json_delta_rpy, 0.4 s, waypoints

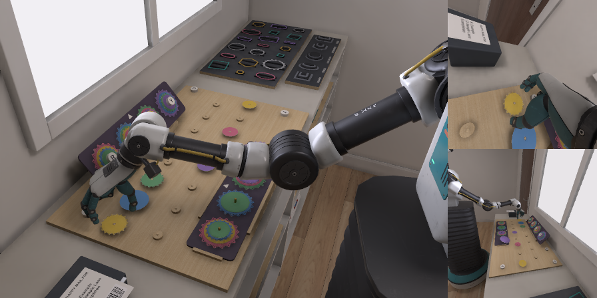R 672 -122 64, 0 1 -100, 86 51 0, 70, tips 15 4 124, 23 90 125, 6 90 125, -10 40 66, -21 39 59. Base. Camera 343 491 756, 10 -79 -61, -99 -14 2

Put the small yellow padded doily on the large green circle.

{"arm": {"position": {"x": 6.4, "y": 2.1, "z": -31.7}, "rotation": {"roll": 0.1, "pitch": -0.5, "yaw": -0.2}, "grip": 0.74, "thumb": {"thumb_x": 0.1, "thumb_y": -0.5, "thumb_z": 0.0}, "index": {"index_x": 0.0, "index_y": 0.2, "index_z": 0.0}, "middle": {"middle_x": 0.0, "middle_y": -0.4, "middle_z": -0.6}, "ring": {"ring_x": -0.1, "ring_y": 0.0, "ring_z": -0.2}, "little": {"little_x": -0.4, "little_y": 0.1, "little_z": -0.5}}, "base": {"forward": -0.1, "left": -0.2, "turn_left": 0.0}}
